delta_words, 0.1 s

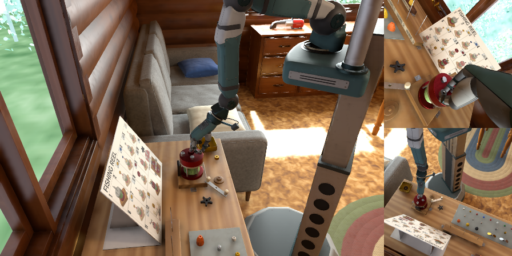R 21 699 923, -4 99 11, -93 0 -37, 3, tips 16 34 124, 16 60 125, 7 44 64. Base. Camera 839, -1 54 84, 100 1 0

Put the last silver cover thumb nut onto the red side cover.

R left 1 down 2 tipaway 0 close 3t501505499i501495498m500500500 B500500500
